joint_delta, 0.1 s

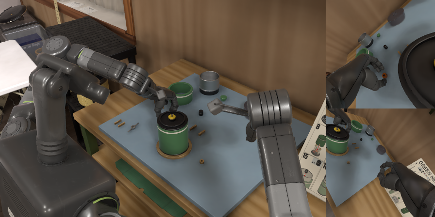R joints 135 70 -84 111 -75 85 -162, 449 -280 186, -1 0 -100, 88 47 -1, 0, tips 33 78 95, 29 109 121, 5 40 64, -10 38 59, -22 37 54. L joints 127 40 -100 119 72 -79 83, 508 112 47, 0 0 -100, -100 -1 0, 27, tips 14 -26 124, 23 -68 125, 6 -68 125, -10 -40 66, -21 -39 60. Torso joints 148. Base. Camera -84 -587 745, 52 62 -59, 74 -67 -6

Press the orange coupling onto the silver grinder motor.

R498501498501499498500500t501500500i500501500m500500500r500499500l500500500 L498498486502491511508501t500500500i500500500m500500500r500500500l500500500 T501 B500500500
